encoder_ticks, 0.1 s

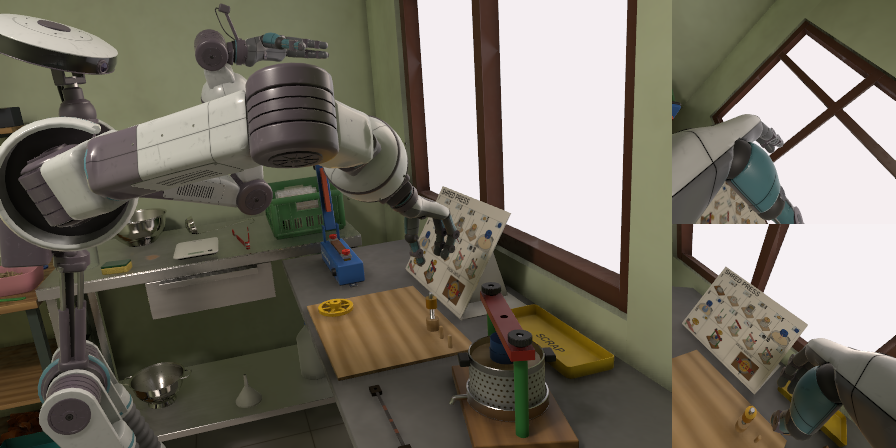R joints 119 52 -125 109 53 -43 74, 732 -216 218, 8 8 -99, 99 9 8, 38, tips 21 29 153, 34 87 154, 9 87 155. L joints 74 16 -16 134 17 -110 112, 610 95 721, 71 -68 -17, -69 -72 3, 119, tips 21 14 152, 30 -130 154, 6 -130 154. Torso joints 556. Base. Camera 109 -1245 631, 35 90 -26, 92 -38 -11
3397,2637,631,3286,2653,1563,2890,38,21,29,153,34,87,154,9,87,155,2895,2234,1861,3572,2245,798,3318,119,21,14,152,30,-130,154,6,-130,154,556,0,0,2048

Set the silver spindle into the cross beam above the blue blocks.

3366,2608,642,3250,2704,1580,2776,38,21,29,154,34,87,154,9,87,155,2894,2234,1860,3572,2245,800,3317,119,21,13,152,30,-130,154,6,-130,154,556,0,0,2048
